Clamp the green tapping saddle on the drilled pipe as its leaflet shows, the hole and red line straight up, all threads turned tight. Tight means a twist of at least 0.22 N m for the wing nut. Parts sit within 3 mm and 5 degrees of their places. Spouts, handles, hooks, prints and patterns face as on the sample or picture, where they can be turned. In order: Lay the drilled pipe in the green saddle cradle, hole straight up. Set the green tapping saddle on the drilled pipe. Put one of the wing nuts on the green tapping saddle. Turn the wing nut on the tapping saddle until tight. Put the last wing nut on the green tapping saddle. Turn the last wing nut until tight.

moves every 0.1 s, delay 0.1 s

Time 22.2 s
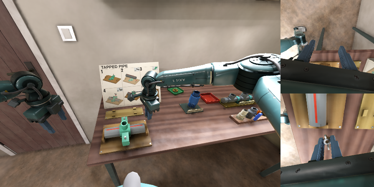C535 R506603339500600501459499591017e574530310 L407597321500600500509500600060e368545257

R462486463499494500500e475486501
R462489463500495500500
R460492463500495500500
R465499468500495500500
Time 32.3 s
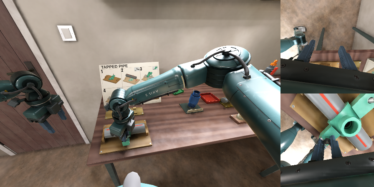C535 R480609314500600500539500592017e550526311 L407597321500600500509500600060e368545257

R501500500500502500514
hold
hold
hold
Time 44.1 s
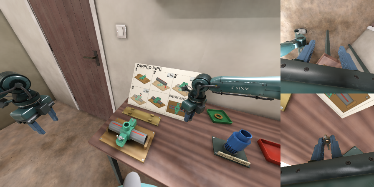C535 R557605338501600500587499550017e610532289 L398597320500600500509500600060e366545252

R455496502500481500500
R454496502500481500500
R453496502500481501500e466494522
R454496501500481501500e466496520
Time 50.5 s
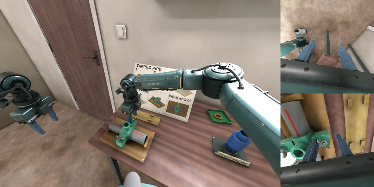C535 R485607343500600500541500591046e554537314 L398597320500600500509500600060e366545252

R505500523
R516500517
R525500507
R528501495
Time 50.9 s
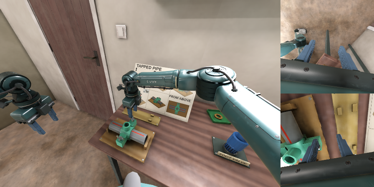C535 R490607351500600500541500591046e554538314 L398597320500600500509500600060e366545252

R522501485e527491498
R514500478
R499499477
R487500481
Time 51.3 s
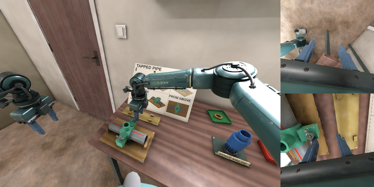C535 R496607344500600501542499591045e561536313 L398597320500600500509500600060e366545252

R477501490
R473500501
R476500513
R483500521
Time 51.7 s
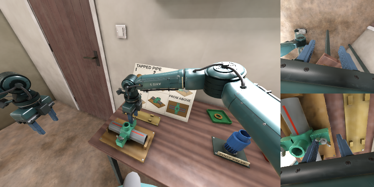C535 R487608342500600500541500591046e555536313 L398597320500600500509500600060e366545252

R497501523
R511500520
R522500512
R527501502
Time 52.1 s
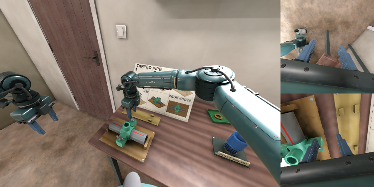C535 R487608350500600500541500591046e550538314 L398597320500600500509500600060e366545252

R526501490
R520500481
R506500477
R493500478
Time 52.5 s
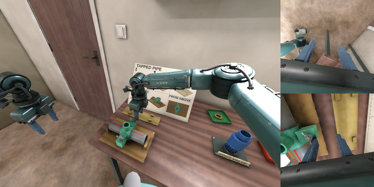C535 R496608345500600501542500591046e561537313 L398597320500600500509500600060e366545252

R482501485
R475500493499499500489
R480501496
R489501495
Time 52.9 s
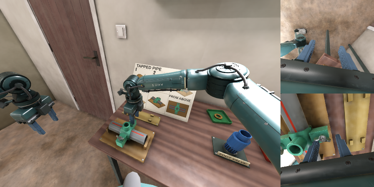C535 R488608341500600500541500591038e557536313 L398597320500600500509500600060e366545252

hold
hold
hold
R500500500500500500466
hold
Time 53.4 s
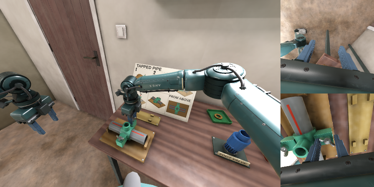C535 R487608339500600500541500591034e555537313 L398597320500600500509500600060e366545252

hold
hold
hold
hold
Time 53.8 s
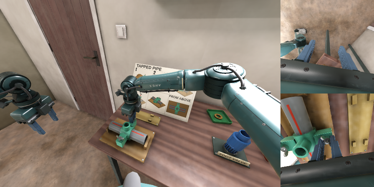C535 R487608339500600500541500591017e555537313 L398597320500600500509500600060e366545252

R500500500500509500500
R500500500500525500500e499493499
R500500500501536500500
R500500500501540500500
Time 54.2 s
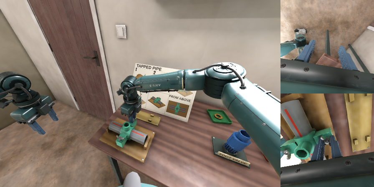C535 R487608339500600500555500583017e555536313 L398597320500600500509500600060e366545252

R500500500501531500500
R500500500500517500500
hold
hold
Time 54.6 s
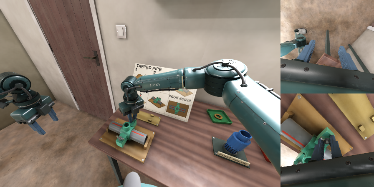C535 R487608339500600500584500554017e555534313 L398597320500600500509500600060e366545252

R500500500500502500514
hold
hold
hold
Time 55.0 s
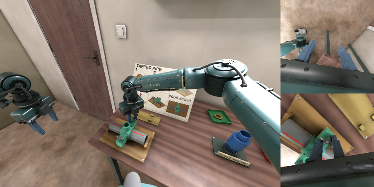C535 R487608339500600500585500553028e555534313 L398597320500600500509500600060e366545252

R500498500
R500488500
R500475500
R500465501
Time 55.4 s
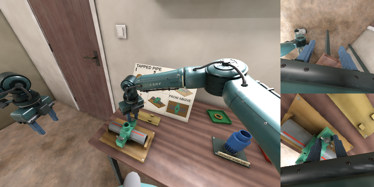C535 R487605339500600500585500552031e555532313 L398597320500600500509500600060e366545252

R501461500500500500540
R508462497500500499540
R517467493500500499540
R526474489500500500540
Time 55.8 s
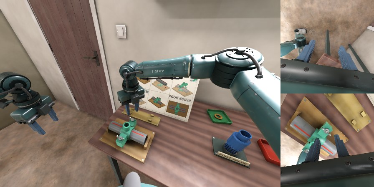C535 R488591339500600500585500552040e558525311 L398597320500600500509500600060e366545252

R531481486
R527487487
R521491490
R511496494
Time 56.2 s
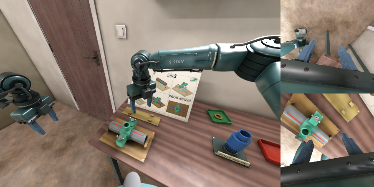C535 R500582334500600501585500552076e570520308 L398597320500600500509500600060e366545252

R504499498
hold
hold
hold
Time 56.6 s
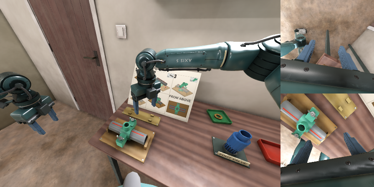C535 R503581332500600500585500552080e574519307 L398597320500600500509500600060e366545252

hold
hold
hold
hold
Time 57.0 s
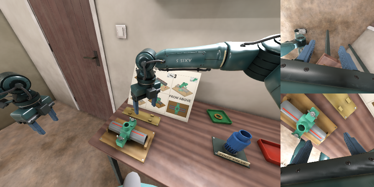C535 R503581332500600500585500552080e574519307 L398597320500600500509500600060e366545252

hold
hold
hold
hold
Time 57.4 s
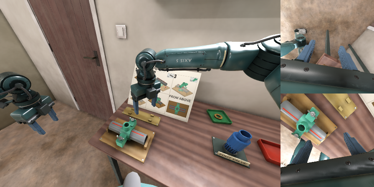C535 R503581332500600500585500552080e573519307 L398597320500600500509500600060e366545252

done
